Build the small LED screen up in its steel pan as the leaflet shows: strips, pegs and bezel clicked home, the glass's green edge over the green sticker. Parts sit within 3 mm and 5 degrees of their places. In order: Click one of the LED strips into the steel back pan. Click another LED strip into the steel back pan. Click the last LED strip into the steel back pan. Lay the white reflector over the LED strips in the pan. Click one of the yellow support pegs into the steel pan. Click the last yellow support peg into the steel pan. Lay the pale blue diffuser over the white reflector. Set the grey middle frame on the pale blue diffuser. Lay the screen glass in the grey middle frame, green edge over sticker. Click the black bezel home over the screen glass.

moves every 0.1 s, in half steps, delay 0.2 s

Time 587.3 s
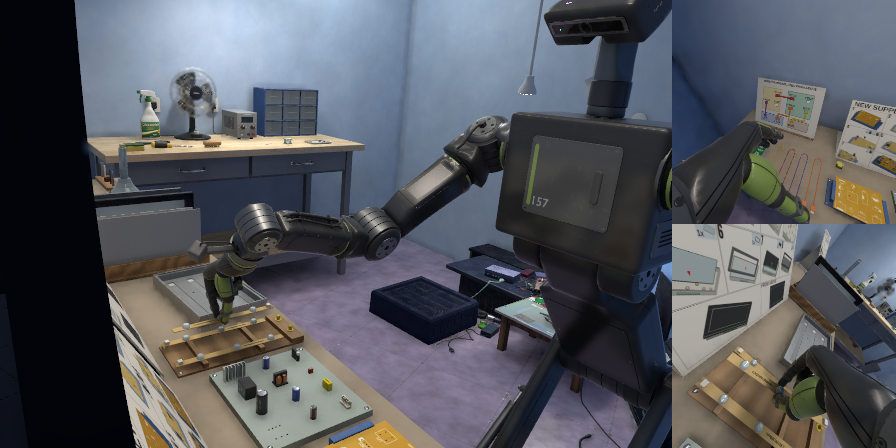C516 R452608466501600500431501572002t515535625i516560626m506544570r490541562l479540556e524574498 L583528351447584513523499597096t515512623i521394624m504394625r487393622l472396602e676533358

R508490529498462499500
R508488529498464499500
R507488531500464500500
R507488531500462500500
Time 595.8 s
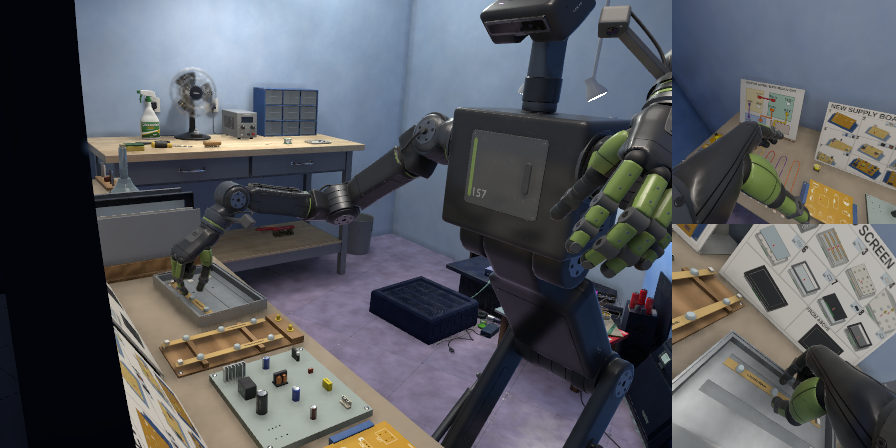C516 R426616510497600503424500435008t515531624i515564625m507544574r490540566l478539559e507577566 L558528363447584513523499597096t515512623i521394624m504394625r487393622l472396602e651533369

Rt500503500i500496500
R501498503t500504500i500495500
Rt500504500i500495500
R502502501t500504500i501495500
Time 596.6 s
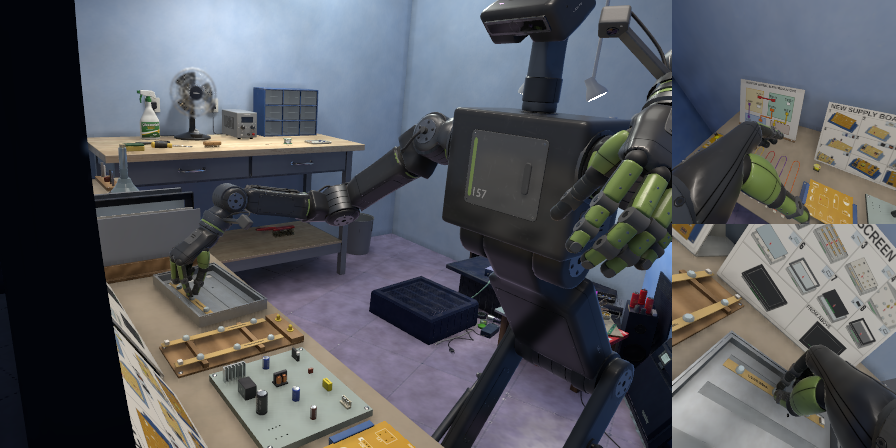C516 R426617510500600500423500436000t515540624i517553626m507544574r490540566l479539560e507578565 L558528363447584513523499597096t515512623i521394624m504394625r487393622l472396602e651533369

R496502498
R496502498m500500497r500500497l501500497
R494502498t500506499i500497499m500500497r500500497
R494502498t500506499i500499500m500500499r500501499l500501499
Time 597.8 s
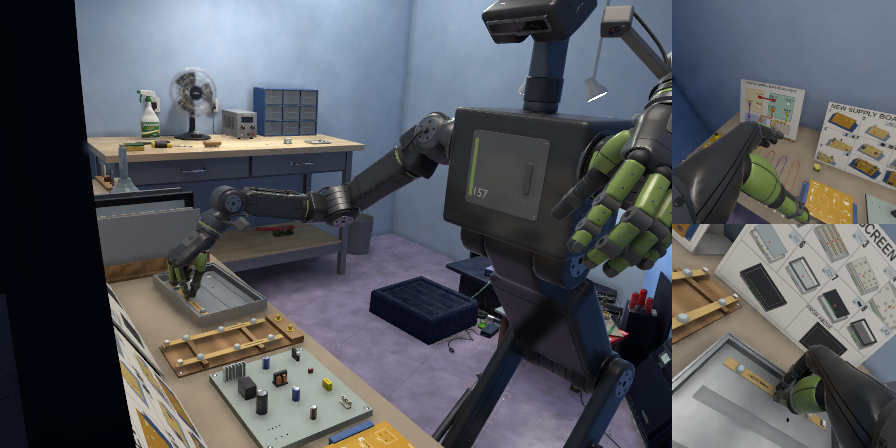C516 R424618509499600500423499436000t515539625i517550625m507544569r490541561l478540556e506578563 L559528363447584513523499597096t515512623i521394624m504394625r487393622l472396602e651533369

hold
hold
R501512503t501508498i501496499
R502490501t500503499i500499499
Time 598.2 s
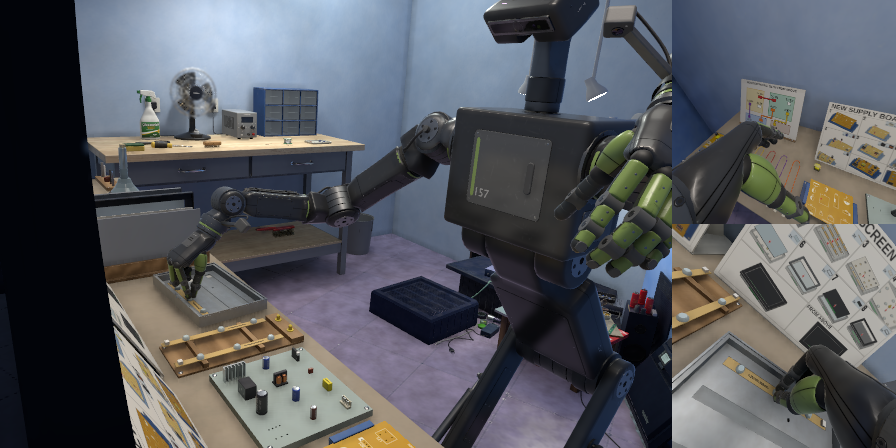C516 R424618509499600500423499436000t515538625i517549625m507544567r490541560l478541554e506578563 L559528363447584513523499597096t515512623i521394624m504394625r487393622l472396602e651533369

R503456497502496501500t500498500i500501500
R508426490500492506500t500489499i498513501m500500504r500500502l500500502
R518436482498484514500t501490499i498517501m500500505
R529468471498476521500m500500506
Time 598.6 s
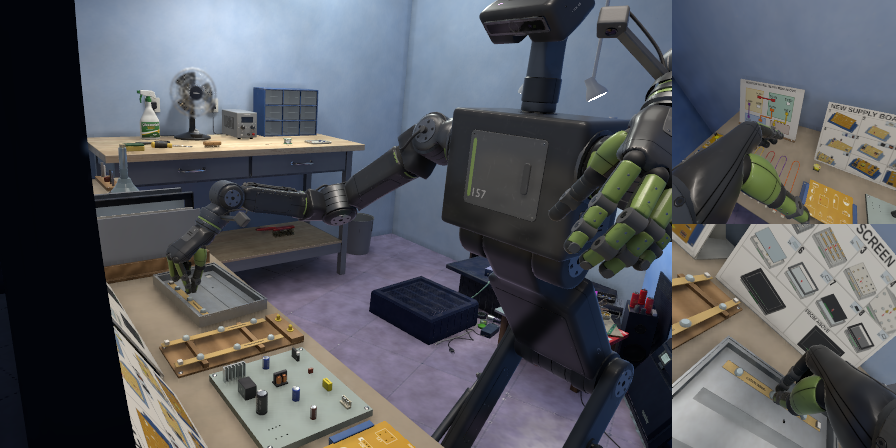C516 R424613508499600501424500435000t514536626i517549625m507544567r490541560l478541554e505577564 L558528363447584513523499597096t515512623i521394624m504394625r487393622l472396602e651533369

R533488466499472523500m500499503r500500502l500500502
R531492465499470523500t500499500m499500502
R529492466499470523500r500500502l500500502
R529492466498470525500r500500502
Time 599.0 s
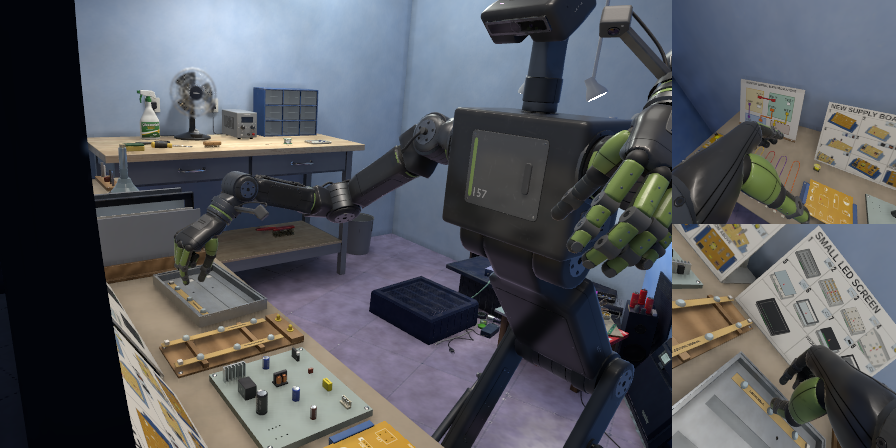C516 R430606502484599498438489422012t515528625i515565626m507543573r490541562l478540557e507576568 L559528363447584513523499597096t515512623i521394624m504394625r487393622l472396602e651533369

R529492466497470524500m500500501
R531490467497470523500r500500502l501499501
R531492467501470520500r500499502l501499501
R530496463502468516500
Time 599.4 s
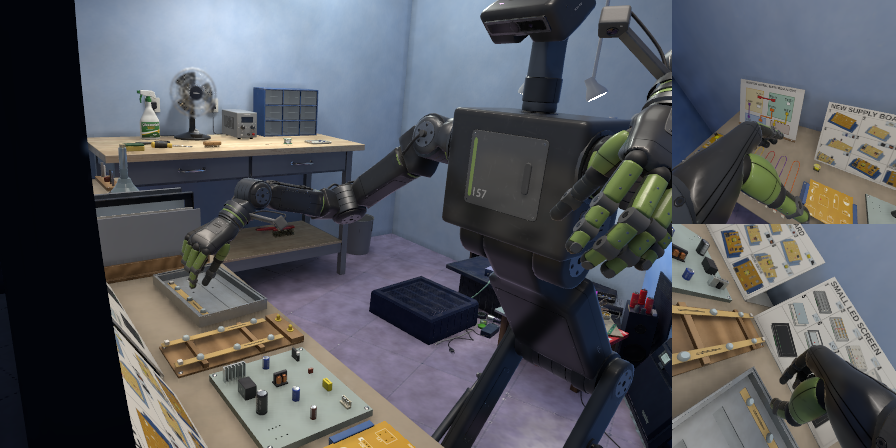C516 R435604494467594492460478411012t515527625i515565626m506544574r490541565l478540558e511578571 L558528363447584513523499597096t515512623i521394624m504394625r487393622l472396602e651533369

R529498460503466508500
R529500460507464499500
R528502462510466491500
R527504461512466487500
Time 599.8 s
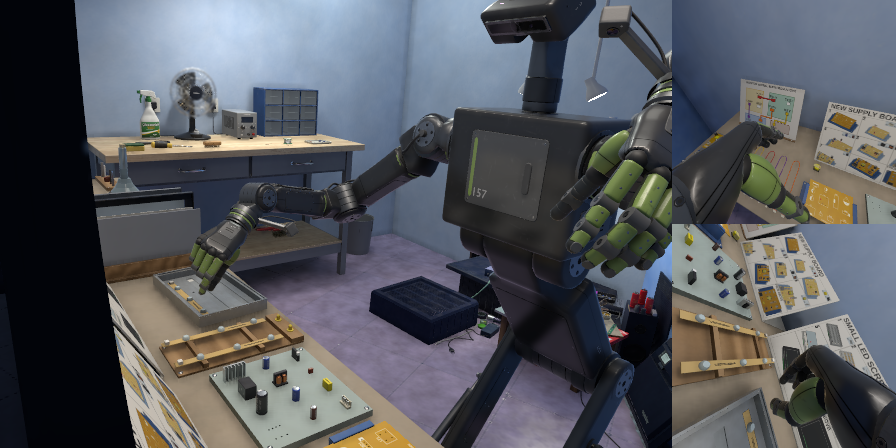C516 R441604485462591485485478404012t515527625i515566626m506544574r490540566l479539559e511577572 L558528363447584513523499597096t515512623i521394624m504394625r487393622l472396602e651533369

R527504461512466486500
R527504459512468486500
R527504459514468486500
R527504461514468486500
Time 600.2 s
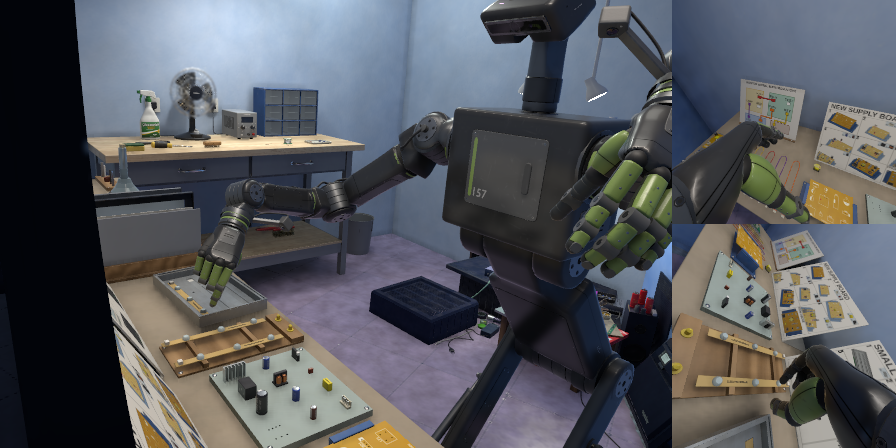C516 R447605477474595485508487401012t515527625i515566626m506544574r490540566l479539559e504575564 L558528363447584513523499597096t515512623i521394624m504394625r487393622l472396602e651533369

R527504461512466487500
R527504461512466487500
R527504461514468486500
R525504459514468486500
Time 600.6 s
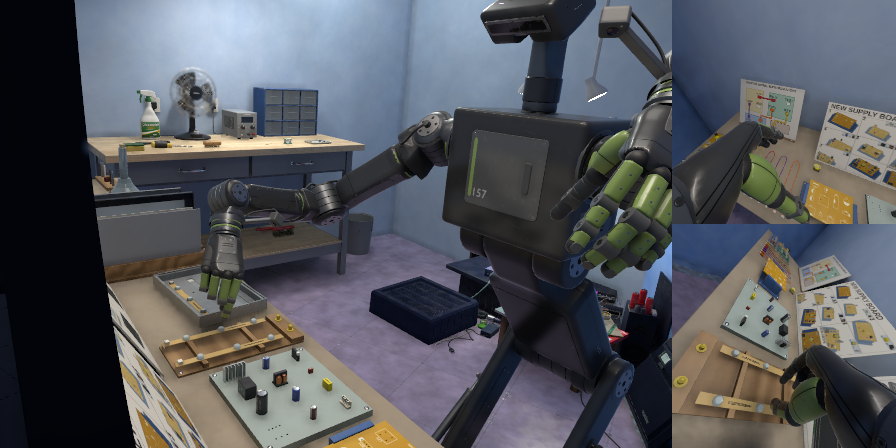C516 R454607468487599490532495405012t515527625i515566626m506544574r490540566l479539559e498574552 L558528363447584513523499597096t515512623i521394624m504394625r487393622l472396602e651533369

R525506459512468487500
R526504463512470487500
R517500479507482492500
R507498494
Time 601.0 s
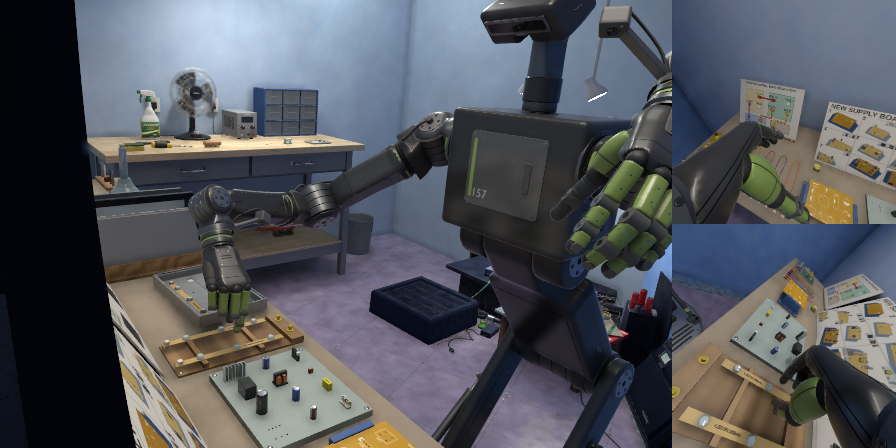C516 R460609459498600498553499416012t515527625i515566626m506544574r490540566l479539559e493571536 L558528363447584513523499597096t515512623i521394624m504394625r487393622l472396602e651533369

hold
R501498503500500500500
R499498502
hold
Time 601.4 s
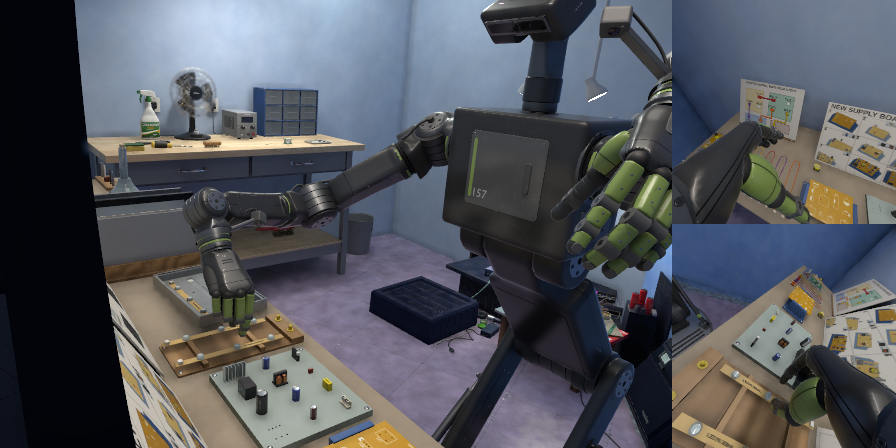C516 R461609457500600500558500418012t515527625i515566626m506544574r490540566l479539559e492570531 L559528363447584513523499597096t515512623i521394624m504394625r487393622l472396602e651533369

R499502502
R501522503
R501540503
R501540503
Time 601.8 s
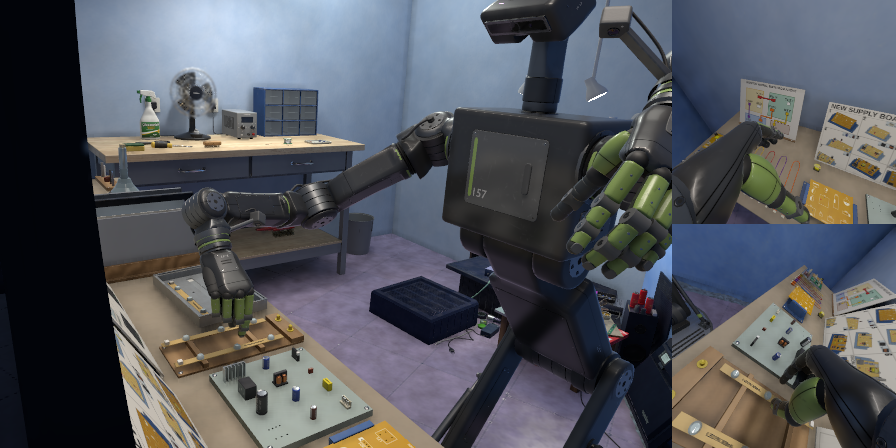C516 R461609457500600501558500419012t515527625i515566626m506544574r490540566l479539559e492569530 L558528363447584513523499597096t515512623i521394624m504394625r487393622l472396602e651533369

R499528502499500502500
R501522503
R501516503
hold
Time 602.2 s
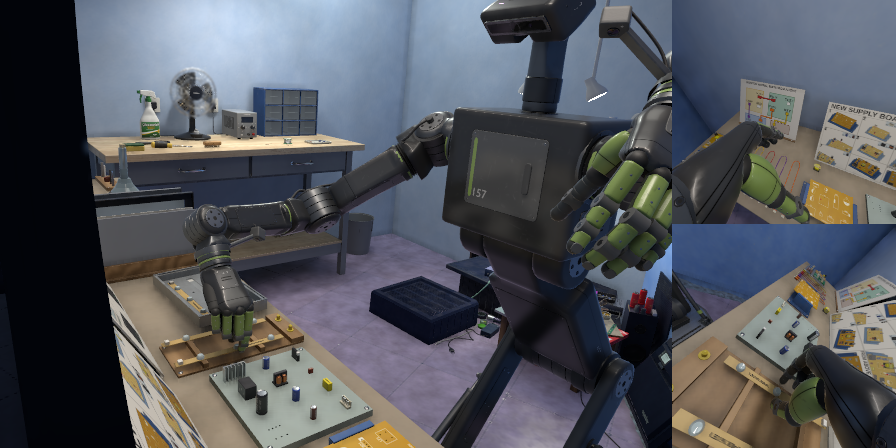C516 R461617457500600501558501419012t515527625i515566626m506544574r490540566l479539559e494572529 L558528363447584513523499597096t515512623i521394624m504394625r487393622l472396602e651533369

hold
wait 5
Rt500506500i500494500
R499498502
Rt500506500i501493500
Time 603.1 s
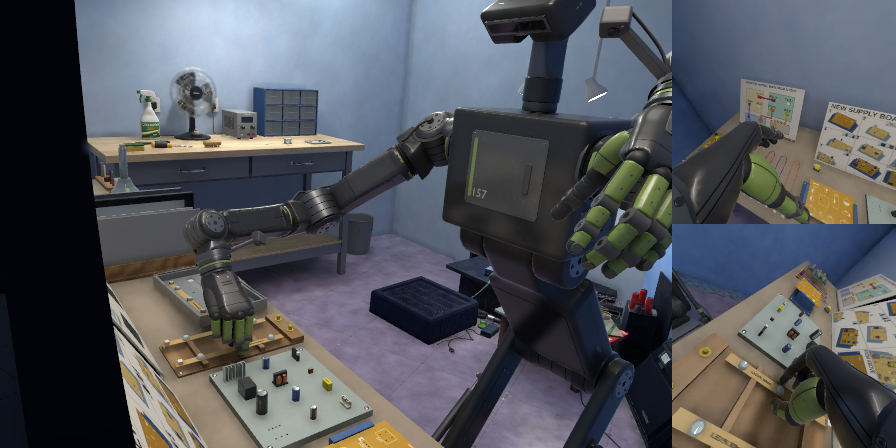C516 R461619457500600501558501419012t515527625i515566626m506544574r490540566l479539559e494572529 L558528363447584513523499597096t515512623i521394624m504394625r487393622l472396602e651533369

Rt500505500i501493500
Rt500501500i501496500
Rt500504498i500495498m500500498r500500498l500500499
R501498503m500500497r500500497l500500498
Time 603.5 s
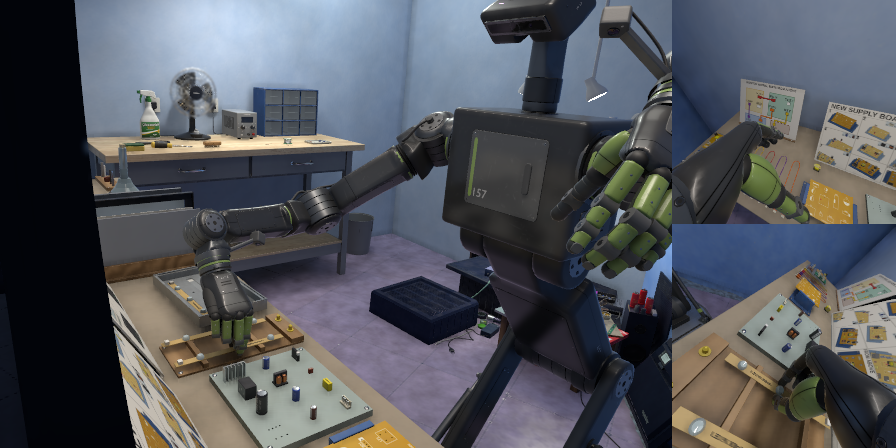C516 R461619457500600501558501419004t515533625i516559626m506544574r490540566l479539559e494572529 L558528363447584513523499597096t515512623i521394624m504394625r487393622l472396602e651533369

Ri500497498m500500497
Rm500500497r500500498l500500498
hold
Rm500500498r499501498
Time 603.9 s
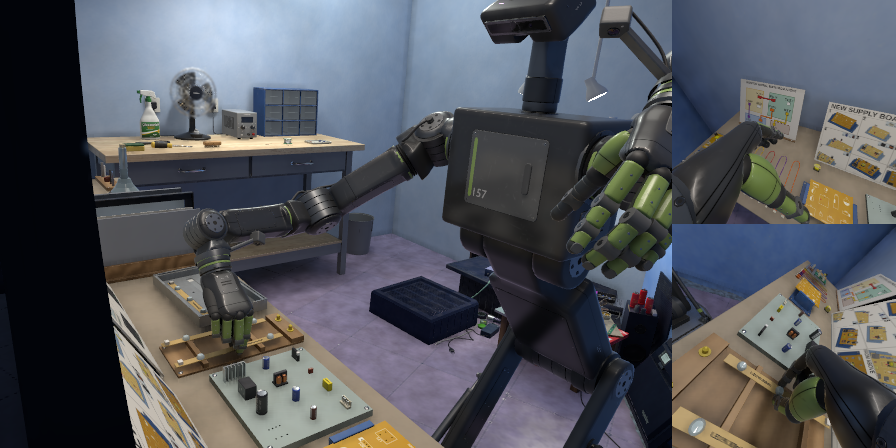C516 R461619457500600501558501419003t515533624i516558626m506544572r490540564l479540558e494572529 L558528363447584513523499597096t515512623i521394624m504394625r487393622l472396602e651533369

R501490503
R501478503
R500462504500502500500
R498450510500506500500
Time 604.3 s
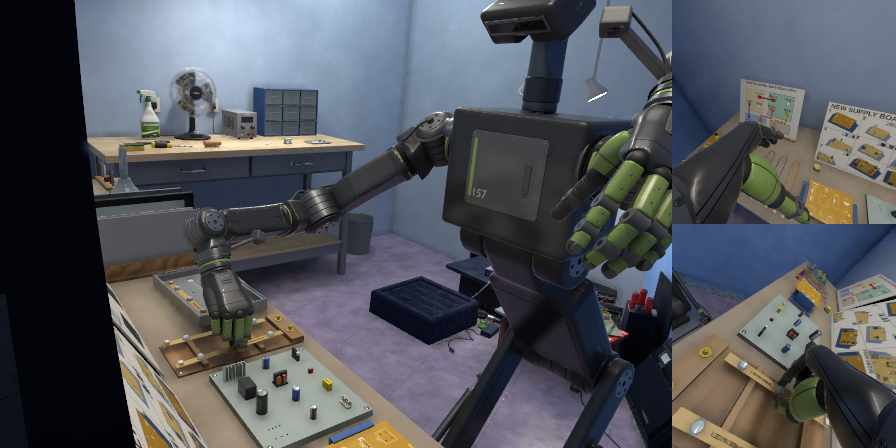C516 R461618458500600501558501419003t515533624i516559625m506544570r490541562l478540556e494572529 L558528363447584513523499597096t515512623i521394624m504394625r487393622l472396602e651533369

R495450524500514500500
R492466542500526500500
R489480554500532500500
R486484557498534499500
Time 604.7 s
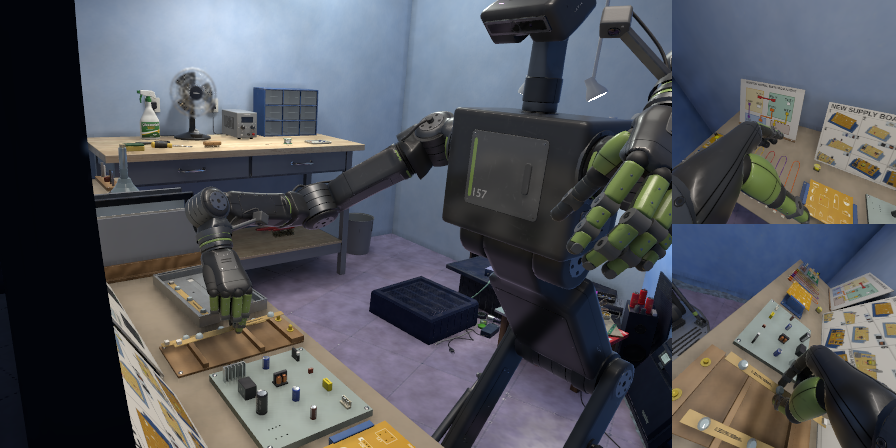C516 R460608461499600501551501414003t515533624i516559625m506544569r490541562l478540556e493570533 L558528362447584513523499597096t515512623i521394624m504394625r487393622l472396602e651533369

R486486557498536499500
R487488557500536500500
R487488557500536500500
R486488557500536500500
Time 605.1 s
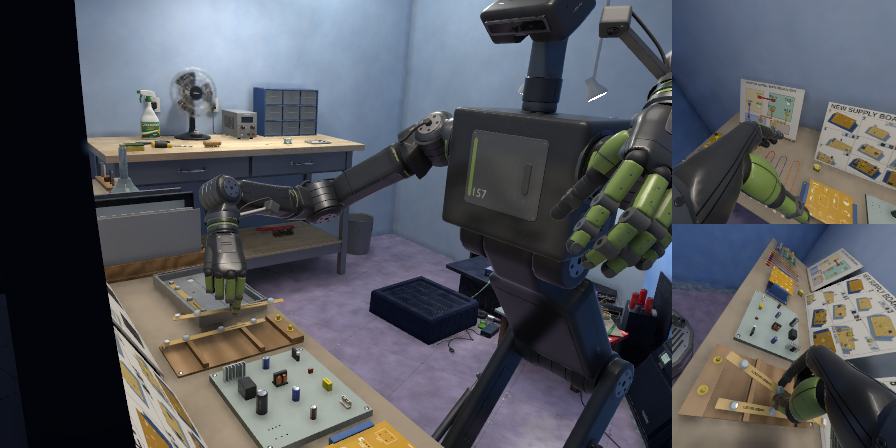C516 R457606473500600500527500404003t515533624i516559625m506544569r490541562l478540556e495572548 L558528363447584513523499597096t515512623i521394624m504394625r487393622l472396602e651533369

R486492557500534500500
R487498557500534500500
R488504556500536500500
R488508556500536500500
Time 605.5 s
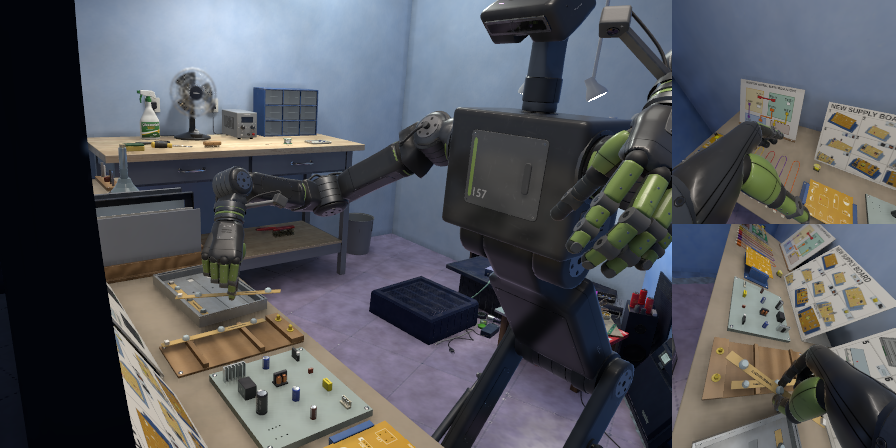C516 R453604485500600500501500400003t515533624i516559625m506544569r490541562l478540556e499571561 L558528363447584513523499597096t515512623i521394624m504394625r487393622l472396602e651533369

R486510555500534500500
R486512557500534500500
R487512557500536500500
R488512556500536500500t501503499l501500499
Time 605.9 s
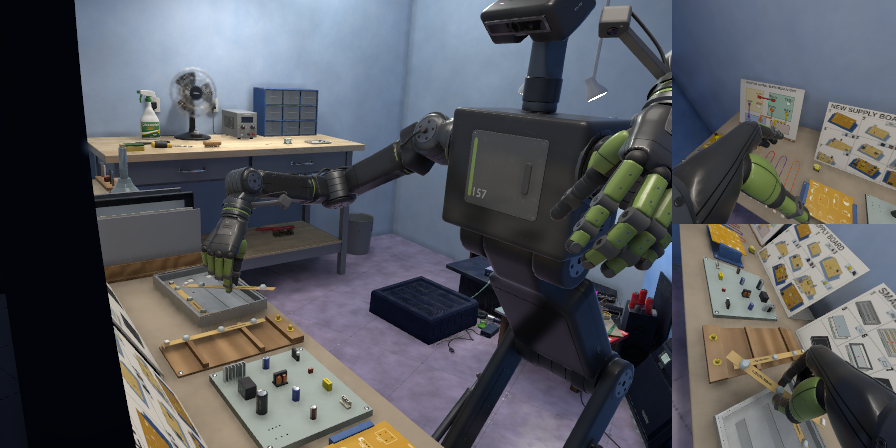C516 R450606497500600500475500403003t515533624i516559625m506544569r490541562l478540556e504569572 L558528363447584513523499597096t515512623i521394624m504394625r487393622l472396602e651533369

R488510556502534501500
R488512556502534501500
R486512555499536502500
R486512555499536502500
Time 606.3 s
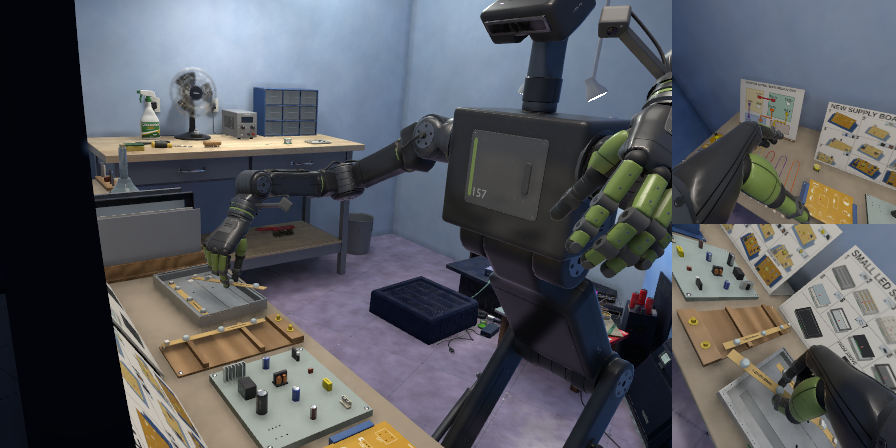C516 R447609509500600501450501413004t516533624i516558625m506544569r490541562l479540556e510566582 L558528363447584513523499597096t515512623i521394624m504394625r487393622l472396602e651533369

R488510556500534500500
R488510556500534500500
R490508541502526501500
R496504520502512501500
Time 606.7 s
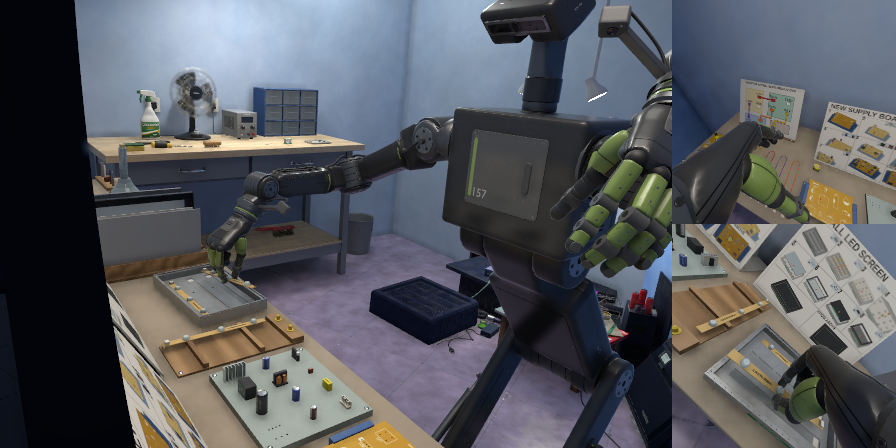C516 R444612521500600500429500430004t516533624i516558625m506544569r490541562l479540556e515562589 L558528363447584513523499597096t515512623i521394624m504394625r487393622l472396602e651533369

hold
hold
hold
R500498500500500500500
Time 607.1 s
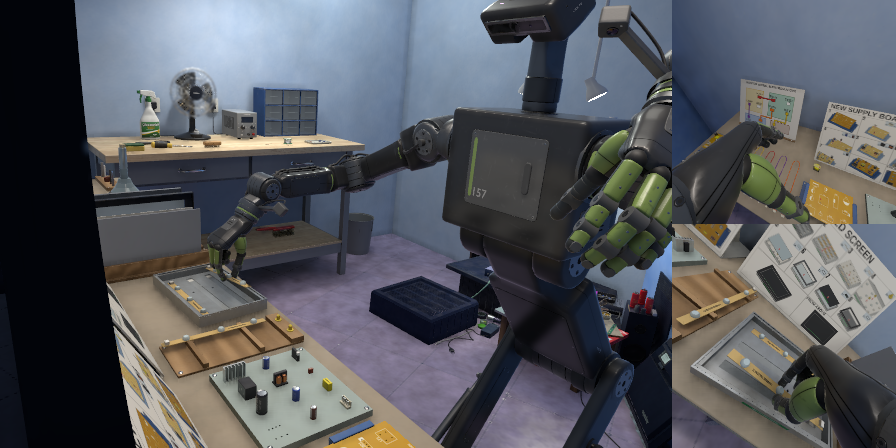C516 R442613525499600500423500436004t516533624i516558625m506544569r490541562l479540556e517562591 L558528363447584513523499597096t515512623i521394624m504394625r487393622l472396602e651533369

R501500498502500501500
R499510493510498508500
R495520487517496516500
R495522487514498514500
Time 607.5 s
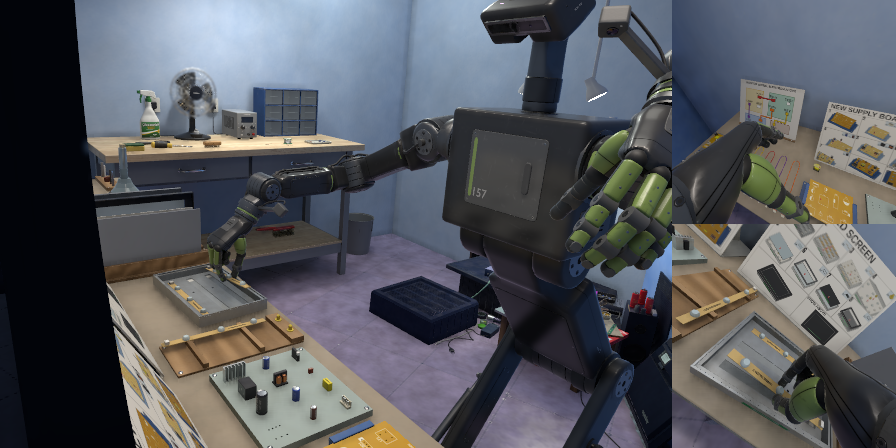C516 R442613525499600502423500436004t516533624i516558625m506544569r490541562l479540556e517562591 L558528363447584513523499597096t515512623i521394624m504394625r487393622l472396602e651533369

R499518493508498507500
R501516498
R500510500
hold
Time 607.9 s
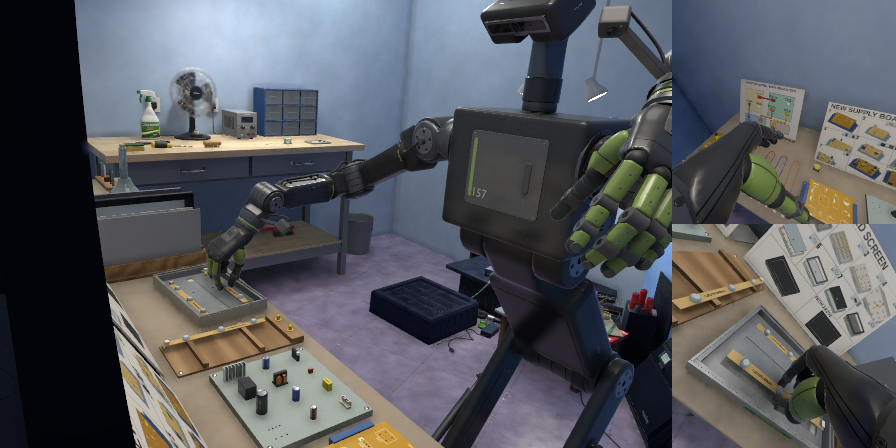C516 R441618523491599511424500434004t516533624i516558625m506544569r490541562l479540556e517566588 L558528363447584513523499597096t515512623i521394624m504394625r487393622l472396602e651533369

R502502501
hold
hold
Rt500502500i500499500
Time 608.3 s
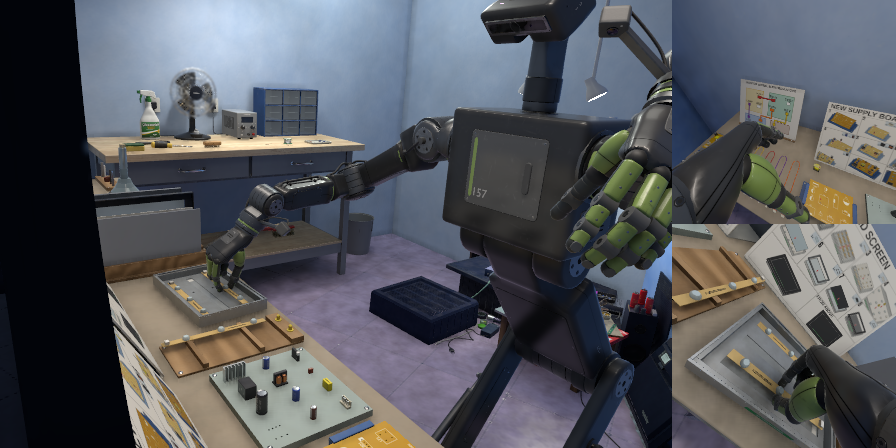C516 R441619523490599511425500434004t516533624i516558625m506544569r490541562l479540556e517566588 L558528363447584513523499597096t515512623i521394624m504394625r487393622l472396602e651533369

Rt500501500i500499500
Rt500498500i500502500
Rt500497500i500504500
hold
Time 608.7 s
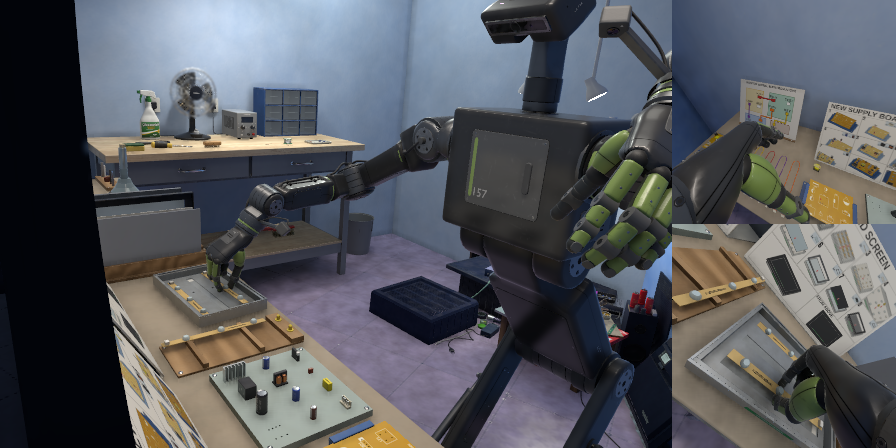C516 R441619523490599510425499434004t516532624i516558625m506544569r490541562l479540556e517566588 L559528363447584513523499597096t515512623i521394624m504394625r487393622l472396602e651533369

Rt500498500
Rt500498500i499502500
Rt500497500i499502500
Ri499503500
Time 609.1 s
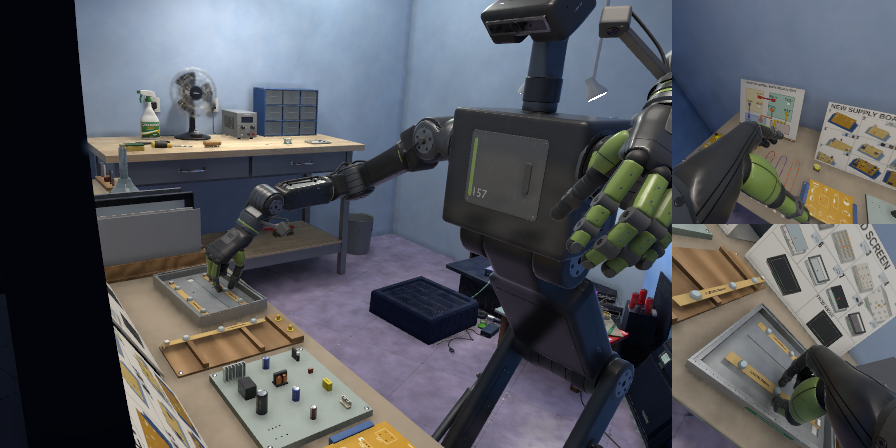C516 R441619523490599511425500434007t515530624i516560625m506544569r490541562l479540556e517566588 L559528363447584513523499597096t515512623i521394624m504394625r487393622l472396602e651533369

hold
Rt501498501i499503501
hold
Rt500501500i500501500m500500505r500499504l500500504
R502498501t500503500i500499500m500500503r500500503l500500502
R502494501m500500501r500500501
R500486500m500500498l500500499
R500480500t500498500i500502500m500500502r500500502l500500501
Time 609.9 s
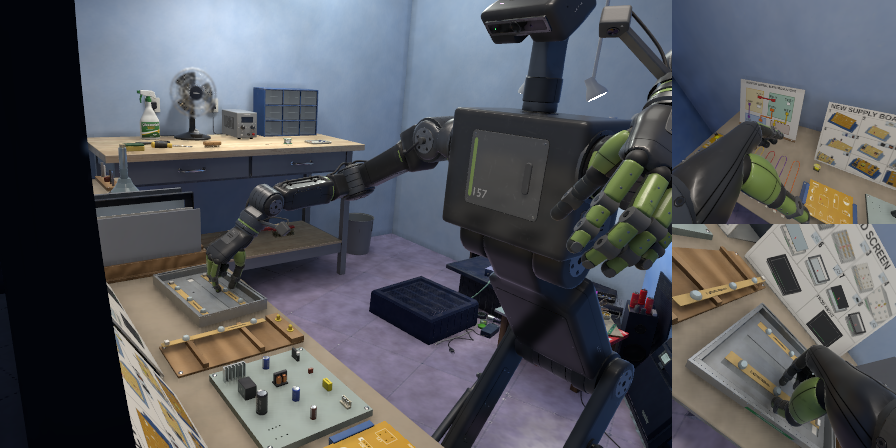C516 R441619523491599511425500434008t515530624i515562625m506544573r490540564l479539558e517566588 L559528363447584513523499597096t515512623i521394624m504394625r487393622l472396602e651533369

R502480501m500500502r500500502
Rm500500502
Rm500500501l501500501
hold
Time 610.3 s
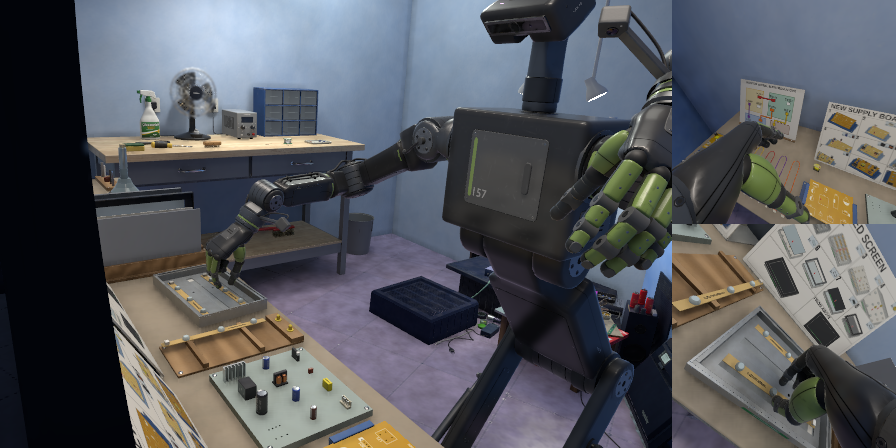C516 R441616523491599511425500434008t515530624i516563625m506544573r490540565l478539559e516565588 L558528363447584513523499597096t515512623i521394624m504394625r487393622l472396602e651533369

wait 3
R500498500
hold
hold
R502500501489504491500t500504500i500496500
R501502503477506482500
R501500503482504486500i500496500
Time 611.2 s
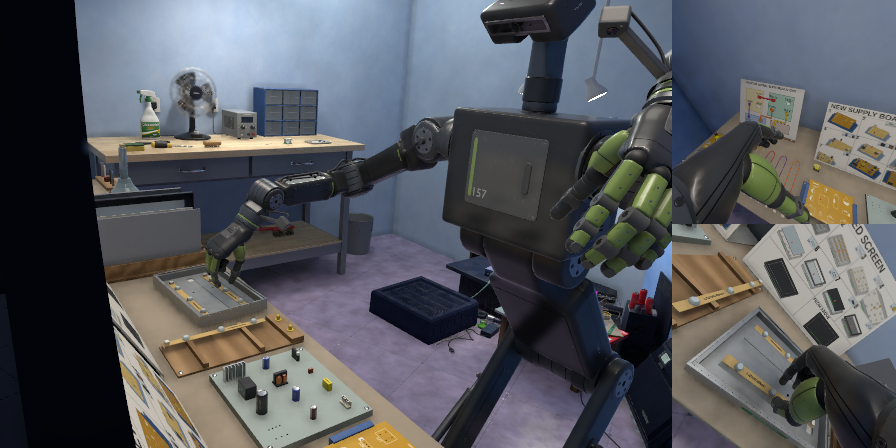C516 R441616523491599511425500434009t515530624i516564625m506544574r490541566l479539559e516565588 L558528363447584513523499597096t515512623i521394624m504394625r487393622l472396602e651533369

Rt500503500i501496500
Rt500503500i501496500
Ri500496500
R502504501t500503500i500496500
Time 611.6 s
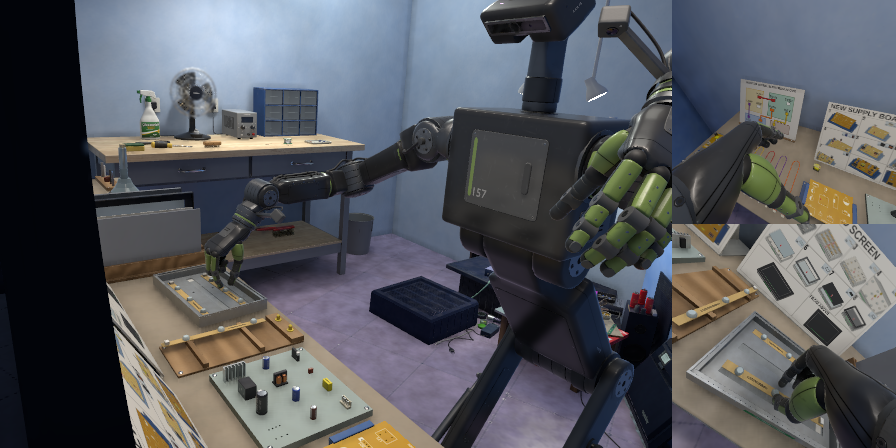C516 R441616523500600500423499437003t515534624i516559625m506544574r490541566l479539559e516565589 L558528363447584513523499597096t515512623i521394624m504394625r487393622l472396602e651533369

R502508501t499503500i500496500
R500508500t500503500i501496500
R500504500t500503500i501496500
R503502503t500503500i500498500
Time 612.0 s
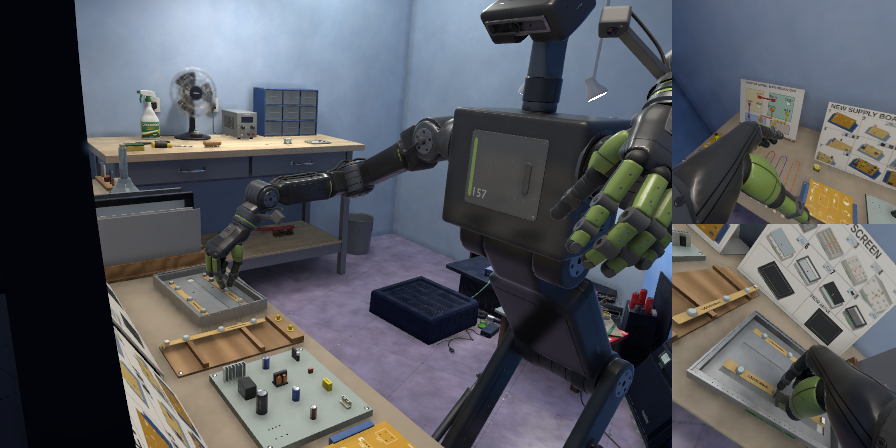C516 R441617523500600500423500437000t515537624i516554625m506544574r490541566l479539559e517565588 L558528363447584513523499597096t515512623i521394624m504394625r487393622l472396602e651533369

R506502507t500504500
R509502510t500505500
R510502508t500504499i501494498m500500499
R510502508t500506498i501492498m500500497r500500497l500500497
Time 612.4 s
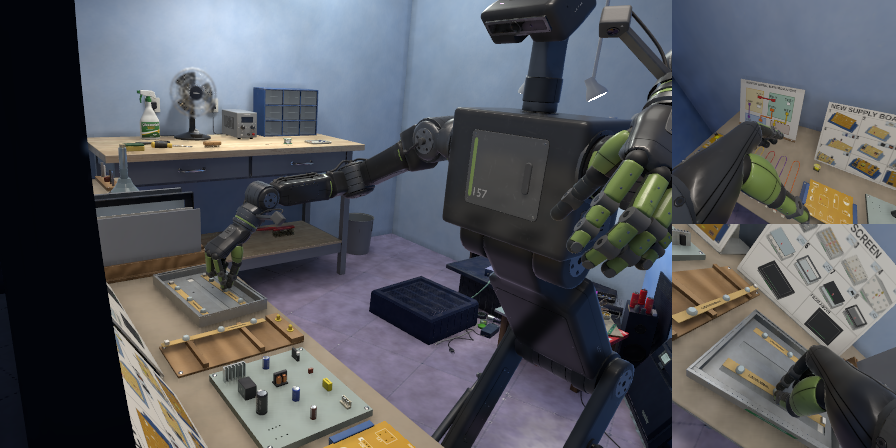C516 R442617523499600500423499437000t515539624i516552626m506544574r490541566l479539559e517565589 L559528363447584513523499597096t515512623i521394624m504394625r487393622l472396602e651533369

R508504507
R503504503t501506498m500500497r500500497
R500508500t501505498i501495498m500500497r500500497l500500498
R502514501t501504499i501497499r500501498
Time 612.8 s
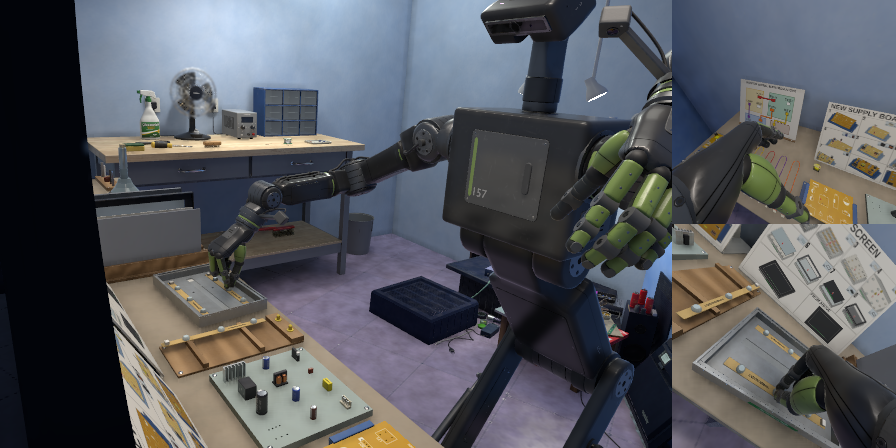C516 R443618524499600500423499437000t515540625i517551625m506544572r490541564l479539557e518564590 L558528363447584513523499597096t515512623i521394624m504394625r487393622l472396602e651533369

R502520501t500504499i500499500m500499500r500501500l501500500
R504526502i500499500m500500502r500500502l501500502
R504530502m500500503r500499503
R503530503t501508498i501496499m500500501r500500501
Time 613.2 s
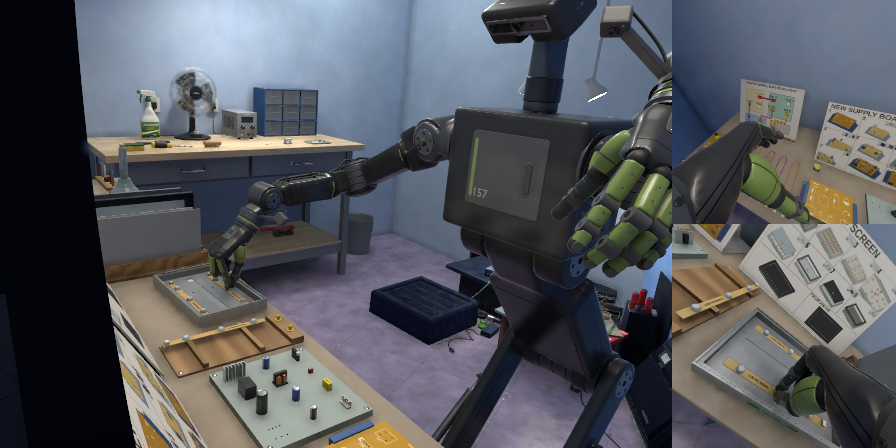C516 R443618524498600499423498437000t515538625i517549625m506544569r490541561l478540555e518565590 L559528363447584513523499597096t515512623i521394624m504394625r487393622l472396602e651533369

Ri501495498m500500499r500500499l500500499
Rm500500497r500500497l500500498
hold
R503526503t501508498m500500498r500500498l500500498
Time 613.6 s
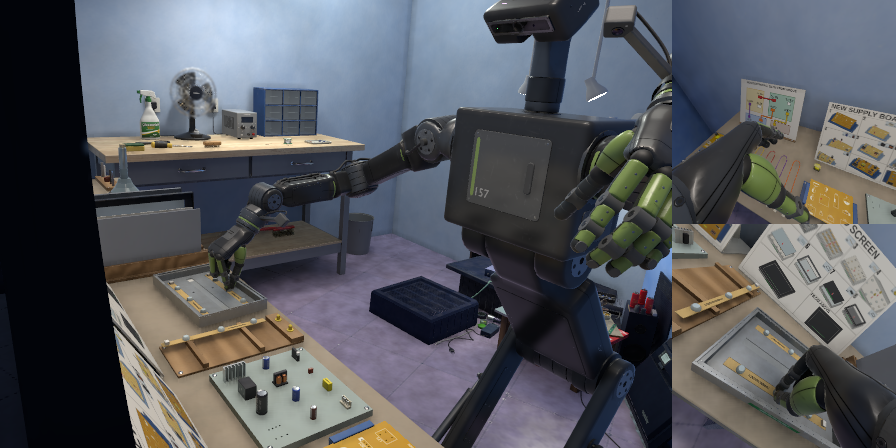C516 R443618524498600499423498437000t514539625i517550625m506543571r490541563l479539557e518565589 L559528363447584513523499597096t515512623i521394624m504394625r487393622l472396602e651533369

R503512503t501504499i500499500m500500501r500501500l501500500
R504490502t501495500i499509501m500500503r500500502l500500502
R503456499502496501500t500489500i498515501m500500505r500500504l500500503
R501426492500492506500t500489500i498516500m500500504r500499505l500500503
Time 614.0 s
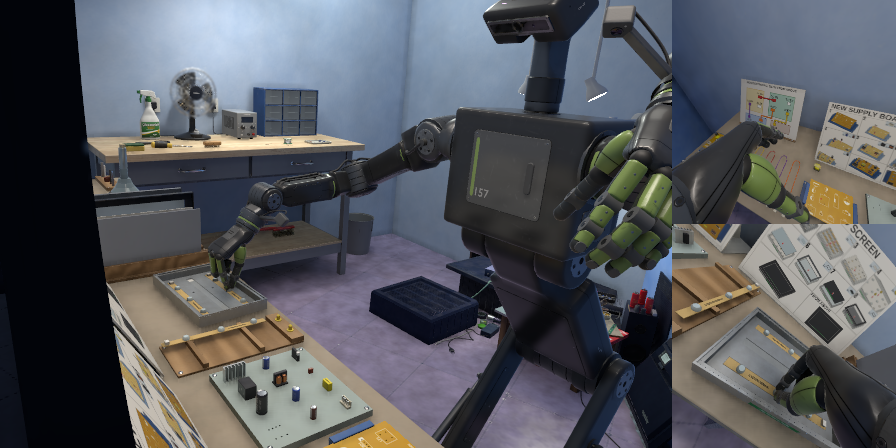C516 R443618524499600500423499437000t515540625i517551625m506544569r490541561l479540555e518565590 L559528363447584513523499597096t515512623i521394624m504394625r487393622l472396602e651533369

R508438480501484513500i499510499r500500502
R510468470501476520500i500503499r500500502l500500502
R510486465502470522500
R508492464501470524500
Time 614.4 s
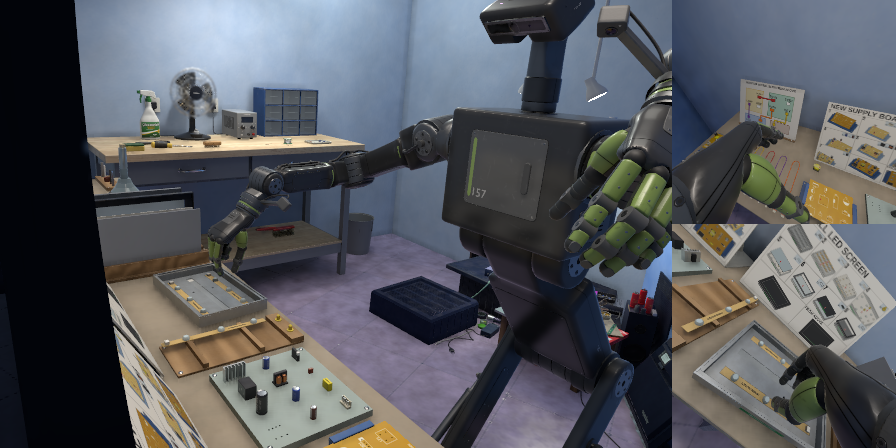C516 R443607522494600500427496432011t515529625i515566626m506543574r490540565l479539558e517559592 L558528363447584513523499597096t515512623i521394624m504394625r487393622l472396602e651533369

R507492466501470524500
R510492465501470524500
R510490465501472524500
R510490465502472522500
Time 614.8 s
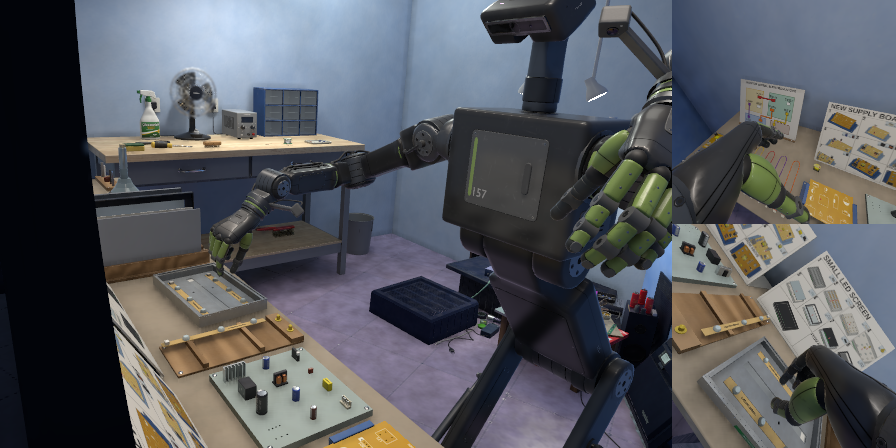C516 R444605515479598498443486419011t515528625i515565626m506543574r490540566l478539560e518560592 L558528363447584513523499597096t515512623i521394624m504394625r487393622l472396602e651533369

R508492464502468520500
R506496464503466514500
R505498461504466506500
R503500460507466499500
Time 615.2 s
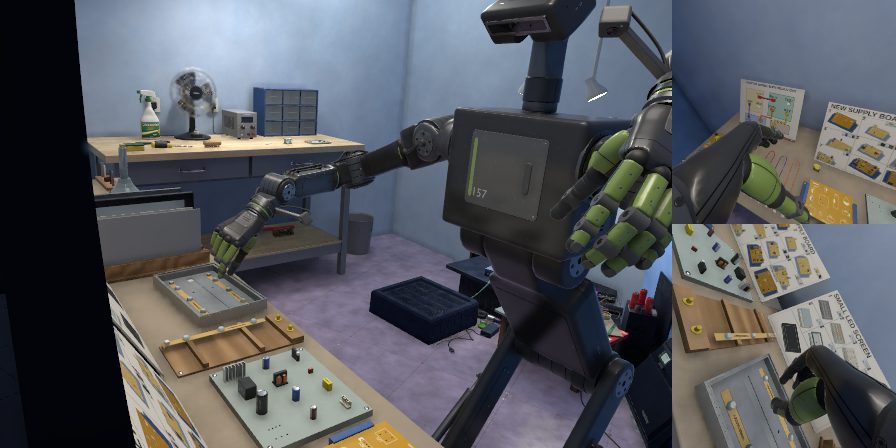C516 R446603507462592493468480407011t515528625i515565626m506543574r490540566l478539560e517559592 L558528363447584513523499597096t515512623i521394624m504394625r487393622l472396602e651533369

R503504460510466491500
R503504460510466487500
R503504460510468485500
R503504460512468486500
